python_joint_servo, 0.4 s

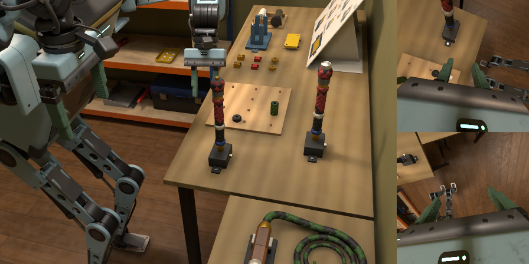R joints 26 126 27 106 131 -98 29, 382 -387 368, 0 0 -100, 0 -100 0, 110. L joints 121 41 -92 118 -86 59 -6, 451 48 136, 7 -50 -86, -99 -12 -1, 44. Torso joints 380. Base. Camera 750 -844 741, -27 74 -62, 95 29 -7
right.servo_j([0.448, 2.192, 0.472, 1.857, 2.284, -1.710, 0.511])
right.gripper.move(0.110)
left.servo_j([2.117, 0.707, -1.601, 2.064, -1.502, 1.026, -0.113])
left.gripper.move(0.044)
torso.move(0.380)
base.move(0.000, 0.000, 0.000)

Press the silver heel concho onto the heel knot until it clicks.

right.servo_j([0.448, 2.193, 0.472, 1.856, 2.284, -1.711, 0.510])
left.servo_j([1.919, 0.889, -1.672, 2.238, -2.175, 0.867, 0.617])
